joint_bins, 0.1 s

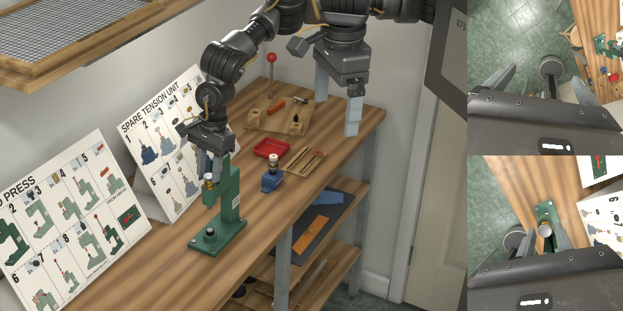R joints 91 15 -111 58 -65 10 -75, 676 -191 219, 12 7 -99, 52 -85 0, 38. L joints 142 8 -145 63 -84 63 122, 576 262 618, 0 0 -100, 0 -100 0, 110. Torso joints 931. Camera 1035 1192 1189, -25 -80 -54, -96 29 0

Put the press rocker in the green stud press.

130 130 129 132 126 128 129 88 128 128 128 128 128 128 128 255 128
